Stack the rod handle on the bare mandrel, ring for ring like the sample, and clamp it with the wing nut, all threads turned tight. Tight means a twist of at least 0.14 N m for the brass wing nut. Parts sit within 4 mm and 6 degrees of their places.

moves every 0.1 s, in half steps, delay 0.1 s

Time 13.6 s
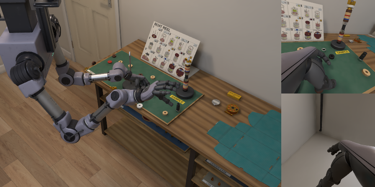C541 R530722499592518465517402492096t515488623i526605624m505606625r484606622l460602603e412779500 L503827630542575449430491429028t515484624i523424626m505456575r489460566l473463560e382792623

L576510532520480515500
L563506531518484515500
L552504529512488511500
L533502523507492507500
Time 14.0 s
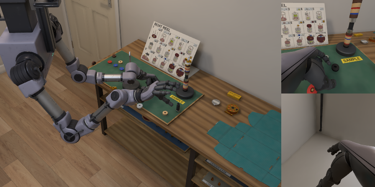C541 R530722498592518465516402492096t515488623i526605624m505606625r484606622l460602603e412779500 L519829637539585464440494420028t515484624i523424626m505456575r489460566l473463560e402786623

L518502515505496504500
L506502505502498503500
L503500500
hold
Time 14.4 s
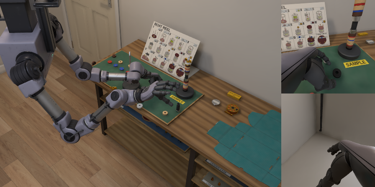C541 R530722498592518465517402492096t515488623i526605624m505606625r484606622l460602603e412779499 L522830640538587468443494418028t515484624i523424626m505456575r489460566l473463560e409783624

hold
L508504497
L518508495
L528518491502500499500
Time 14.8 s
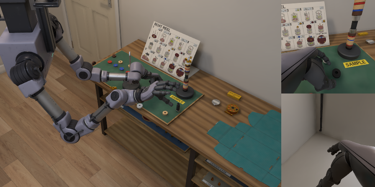C541 R530722498592518465517402492096t515488623i526605624m505606625r484606622l460602603e412779499 L524830639538587468443494418028t515484624i523424626m505456575r489460566l473463560e410782624

L532528490
L521534492
L510532498t500498500i500502500
L501526502t500497500i500503500m500500499
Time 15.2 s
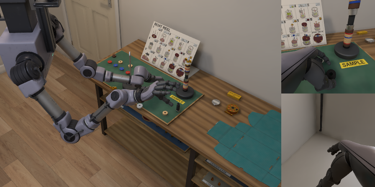C541 R530722498592518465516402492096t515488623i526605624m505606625r484606622l460602603e412779499 L529836637538587468443495418028t515484624i523424626m505456575r489460566l473463560e416778624

L500516500t500492499i499508499m500500498r500500498l500500498
Lt500499500i500501500m500501500r500500499l500499500
L500502500m500500501r500500501l500500501
Lr500500501l500500501
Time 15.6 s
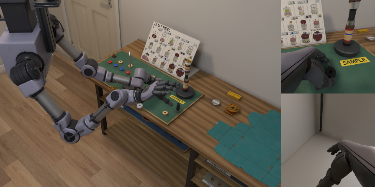C541 R530722498592518465517402492096t515488623i526605624m505606625r484606622l460602603e412779499 L529839638538587468443495418021t515479624i523429625m505457574r489460565l473462559e418777624

Lt500497500i500504500
Lt500495500
Lt500495500i500505500
L500500500t500496500i500505500
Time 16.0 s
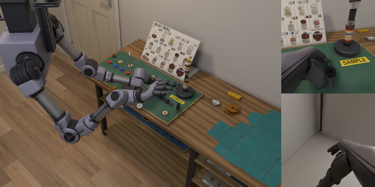C541 R530722498592518465517402492096t515488623i526605624m505606625r484606622l460602603e412779499 L529839638538587468443495418018t515477624i522431626m505456575r489460566l473462560e418777624

Lt500496500i500505500
Lt500496499i500504499m500500499
Lt500491498i499508497m500500497r500500498l500500498
Lt501487497i499511496r500500497
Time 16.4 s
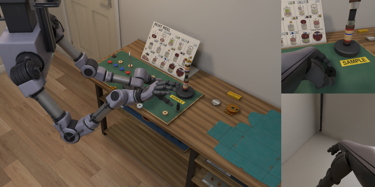C541 R530722498592518465517402492096t515488623i526605624m505606625r484606622l460602603e412779499 L529839638538587468443495418017t515477625i522433626m505456574r489460566l473462560e418777624

Lt501492498i500506498m500500497r500500497l500500497
Lt501494499i500504499m500500497r500500497
Lm500500497r500500497l500500498
Lm500500497r500500497l500500498
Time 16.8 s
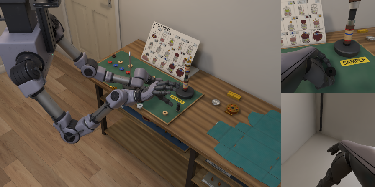C541 R530722498592518465517402492096t515488623i526605624m505606625r484606622l460602603e412779499 L529839638538587468443495418016t515476624i522433625m505456570r489460562l473462556e418777624

Lm500500497l500500498
L500498500m500500497r500499498l500499498
L500490500
L500478500
